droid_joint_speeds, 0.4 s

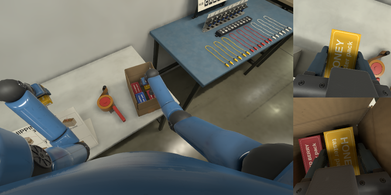R joints -21 29 56 0 -61 0, 655 1 845, 39 14 -91, 35 -94 0, 71. L joints 43 10 130 2 -111 -4, 410 511 1088, 39 31 -87, 62 -79 -1, 62. Torso joints 746. Base. Head 0 61. Camera 95 0 1654, 48 0 -88, 0 -100 0

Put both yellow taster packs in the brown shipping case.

[-0.01, -0.05, 0.49, -0.01, -0.44, 0.01, 0.27, -0.66, -0.11, 0.12, -0.23, 0.02, 0.35, 0.51, 0.000, 0.000, 0.000, 0.000, 0.00, 0.00]
